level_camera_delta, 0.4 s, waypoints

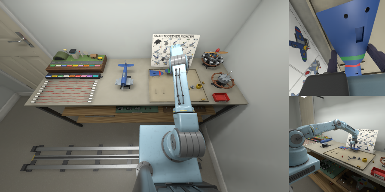R 262 673 753, 0 100 0, -4 0 -100, 66. Base. Camera 722, 0 85 53, 100 0 0

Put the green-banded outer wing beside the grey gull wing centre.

R500500500500500500490 B500547500
